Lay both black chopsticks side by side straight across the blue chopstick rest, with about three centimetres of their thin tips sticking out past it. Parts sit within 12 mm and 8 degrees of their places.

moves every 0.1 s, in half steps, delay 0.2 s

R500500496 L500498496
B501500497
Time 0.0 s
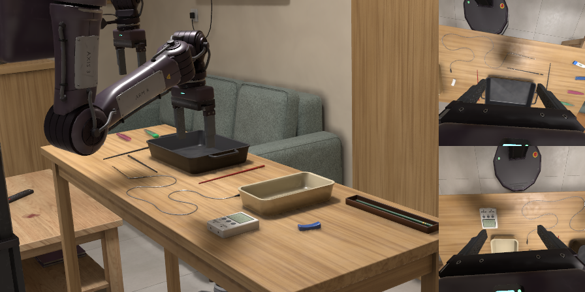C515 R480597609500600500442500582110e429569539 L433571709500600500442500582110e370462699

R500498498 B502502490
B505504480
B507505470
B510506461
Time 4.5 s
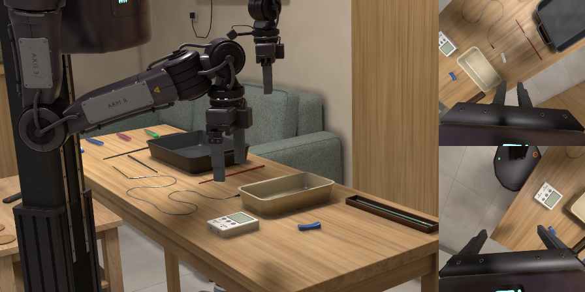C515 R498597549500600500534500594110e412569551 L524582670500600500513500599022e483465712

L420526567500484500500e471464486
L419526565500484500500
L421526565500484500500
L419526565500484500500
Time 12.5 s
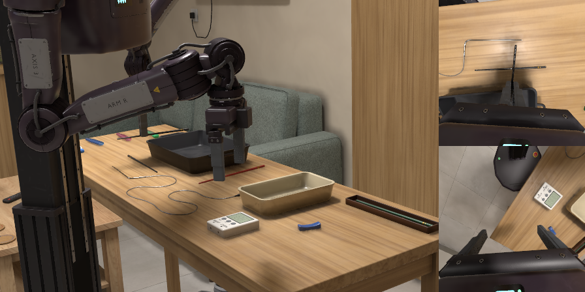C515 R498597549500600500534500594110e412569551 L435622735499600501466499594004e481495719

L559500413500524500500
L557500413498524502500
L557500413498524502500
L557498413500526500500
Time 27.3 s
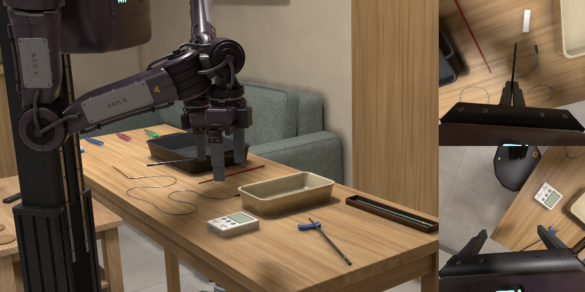C515 R498597549500600500534500594110e412569551 L480621659502600500516499401004e483500718

L548498426502462500500e548576454
L548498426502462500500
L548498428502464500500
L546500428502464500500
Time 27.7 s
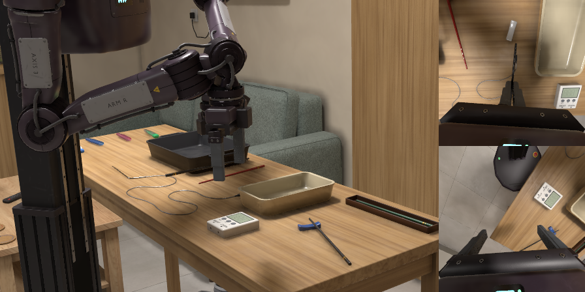C515 R498597549500600500534500594110e412569551 L493621641502600500546499411004e491516711

L546500426500464498500
L546498426500464498500
L546498426500462500500e554524423
L546498426502464500500e565502418
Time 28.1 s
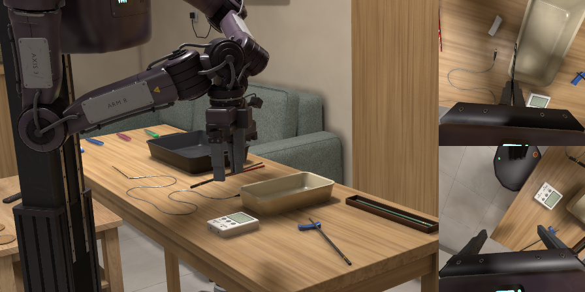C515 R498597549500600500534500594110e412569551 L504621625502600501568499427004e501530697

L550498427502464500500e563488416
L548498426500464500500e557480417
L546496426500464498500e553474415
L546496428500464498500e545472414
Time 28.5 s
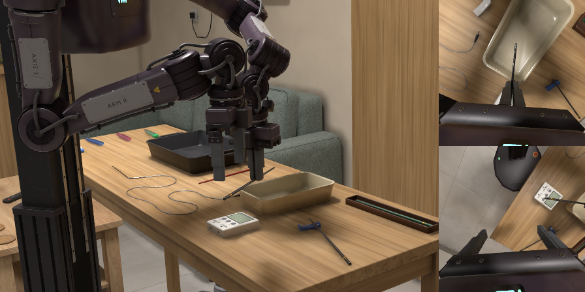C515 R498597549500600500534500594110e412569551 L515621608501600502586500449004e513532679

L548498428500464500500e531482417
L548498428500464500500e523484416
L548500426500464498500e513490417
L548502428500464498500e503500417
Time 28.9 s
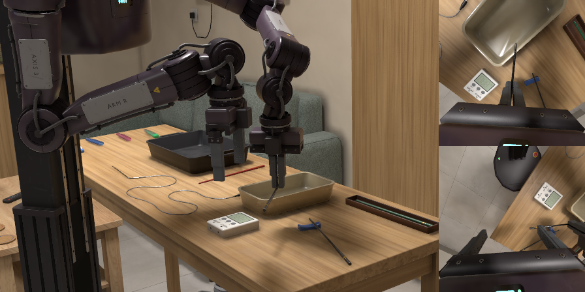C515 R498597549500600500534500594110e412569551 L526621592501600503597500475004e522527661

L544514430500464500500
L541528436500466500500
L530546451500468498500
L519558470500470498500
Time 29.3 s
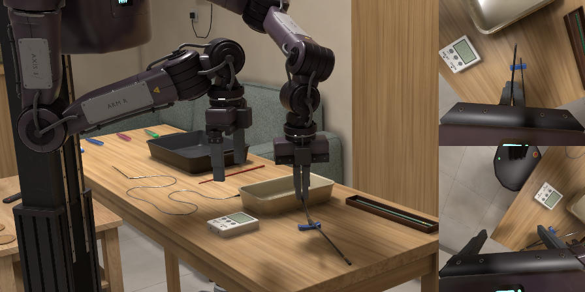C515 R498597549500600500534500594110e412569551 L537624576500600504600500502004e523527642

L507554487500480498500
L500542498
L498522504
hold
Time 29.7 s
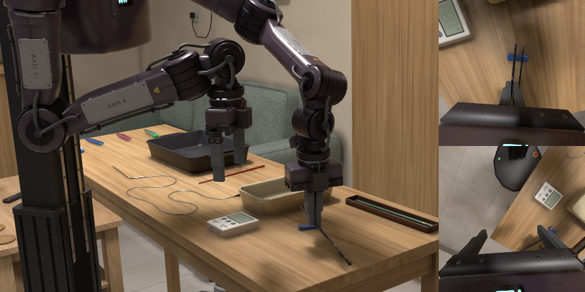C515 R498597549500600500534500594110e412569551 L540635570500600505598500521004e518532629

hold
hold
hold
hold
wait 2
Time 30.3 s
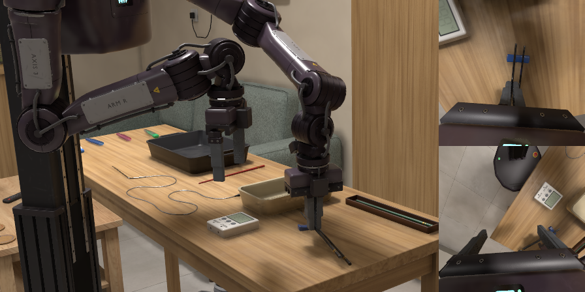C515 R498597549500600500534500594110e412569551 L541637570500600504598499520004e517533628

L498500502
hold
L496498502
hold
L496504500500498500500
L494512499
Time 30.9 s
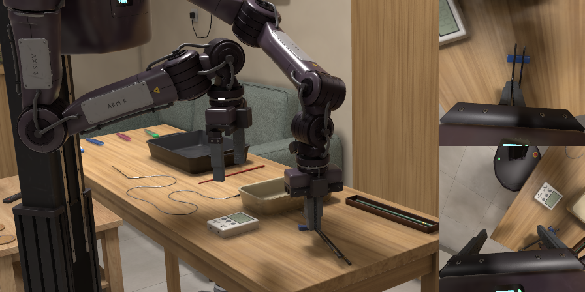C515 R498597549500600500534500594110e412569551 L540637570500600504598499520004e517533628

L494516501
L496514500
L498510500498500500514
L498504500498500500508
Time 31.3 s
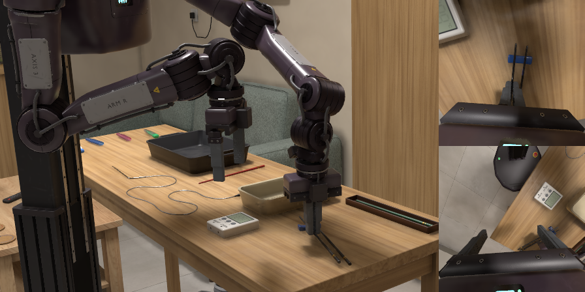C515 R498597549500600500534500594110e412569551 L540640570500600504598499521004e516534627

L498500502500500500500
hold
hold
L498498502
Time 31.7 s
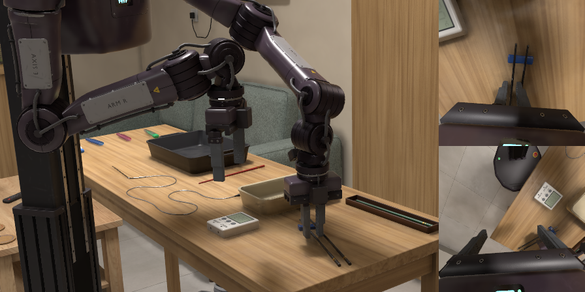C515 R498597549500600500534500594110e412569551 L540641570499600504598500521018e515535627

hold
hold
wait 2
L498474502
L498446502
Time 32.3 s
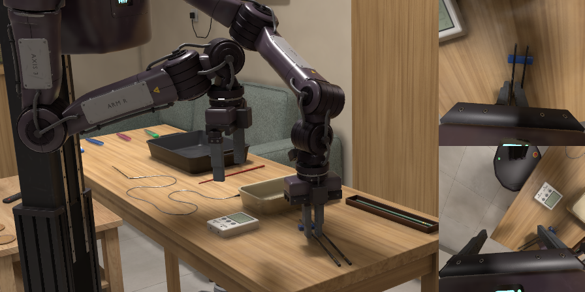C515 R498597549500600500534500594110e412569551 L540641570499600504598500521012e515535627

L498428502
L496418502498500500540
L489418507496500500540e525468538
L483424514496500500540e526462540
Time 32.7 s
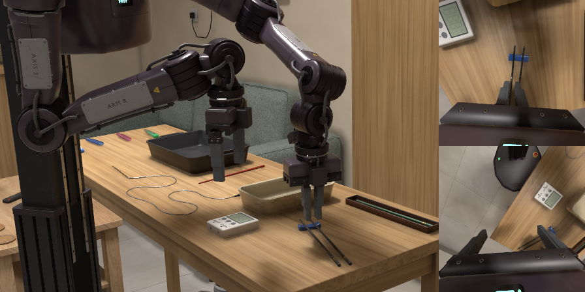C515 R498597549500600500534500594110e412569551 L540629570500600504598500521012e519531631

L476446522496500500540e521466538
L470470527498500500540e515474535
L477486518500500500540e508486519
L491496507500500500540
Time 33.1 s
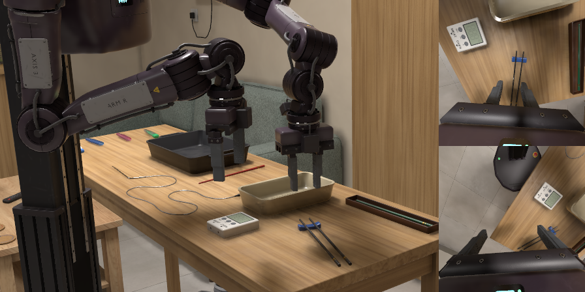C515 R498597549500600500534500594110e412569551 L536615574500600500598500521046e524524641

L498498500500500502540
L498498498500500502540
L498498498500500500529
hold
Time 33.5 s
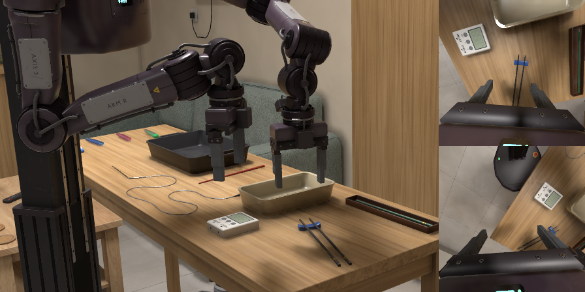C515 R498597549500600500534500594110e412569551 L534614575500600500598500521081e525522644

hold
hold
hold
hold
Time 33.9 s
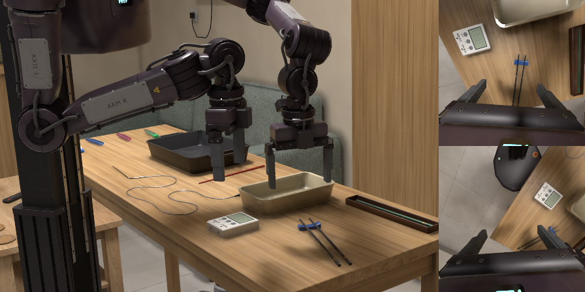C515 R498597549500600500534500594110e412569551 L534614575500600500598500521110e525522644

hold
hold
hold
hold
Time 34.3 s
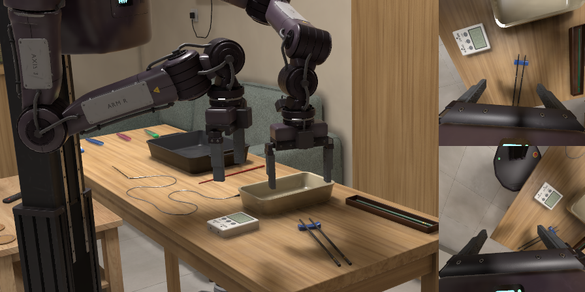C515 R498597549500600500534500594110e412569551 L534614575500600500598500521110e525522644

hold
hold
hold
hold
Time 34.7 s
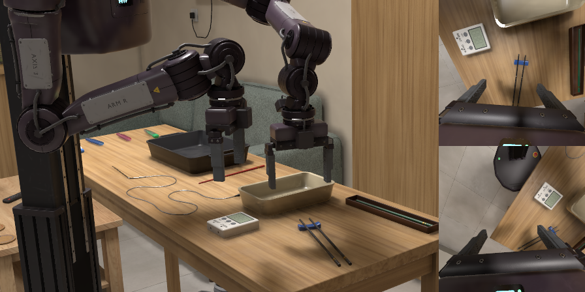C515 R498597549500600500534500594110e412569551 L534614575500600500598500521110e525522644

done
